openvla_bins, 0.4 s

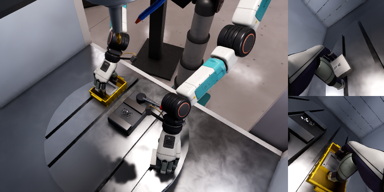R -157 -36 954, -1 58 81, -62 64 -46, 55, tips 15 11 123, 21 81 123, 4 82 123, -12 82 120, -28 76 107. L 64 224 773, -1 58 81, 19 -80 57, 73, tips 15 -4 122, 21 -92 122, 4 -91 123, -12 -92 120, -28 -92 103. Camera 788, 1 -59 -81

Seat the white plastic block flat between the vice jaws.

128 129 129 128 128 128 114 127 119 130 128 136 128 128 134 129 128 131 128 128 128 128 128 128 129 128 128 128 161 128 122 128 128 138 129 128 134 128 128 133 128 128 133 130
